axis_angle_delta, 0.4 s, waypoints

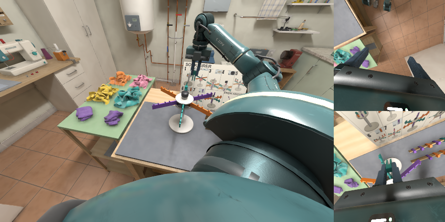R 413 -543 280, 0 1 -100, -89 -46 -1, 15. L 387 228 506, 0 0 -100, 0 100 0, 110. Base. Head -42 44. Camera 91 -55 544, 53 -48 -69, -67 -74 0

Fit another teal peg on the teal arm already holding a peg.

right position: 2.9 1.7 -1.1; rotation: -0.03 0.01 1.00 8.5; gripper: 0.0
left position: 0.0 0.0 0.0; rotation: -0.79 0.55 0.27 0.1
base: 0.0 0.0 0.0
head: 0.1 0.0
